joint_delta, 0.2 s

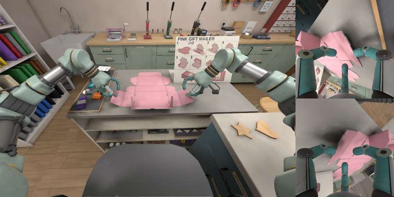R joints 86 51 -77 88 -100 98 96, 536 -229 905, 1 49 -87, -1 87 49, 45, tips 0 -32 132, 26 15 133, -26 15 132. L joints 77 46 -63 92 -111 104 104, 531 184 905, 1 -49 -87, -1 87 -49, 45, tips 0 31 132, 26 -15 133, -26 -15 133. Torso joints 255. Base. Head 0 45. Camera 106 0 1293, 70 0 -71, 0 -100 0

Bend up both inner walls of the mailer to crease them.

R509483507507506503525494t500509498i500500500m500500500 L512480504501503504520494t500492499i500500500m501500500 B500500500
